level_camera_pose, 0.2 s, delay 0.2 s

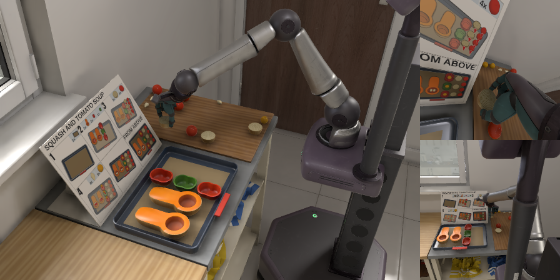R -147 984 1329, 0 100 0, -62 0 78, 31, tips 15 15 124, 15 77 125, 6 44 67, -10 41 59, -22 40 54. Base. Camera 1080, 1 63 78, 100 -1 0
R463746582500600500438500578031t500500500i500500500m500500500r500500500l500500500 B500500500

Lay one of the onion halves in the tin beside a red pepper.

R467747552500600500438500578016t500505500i500495499
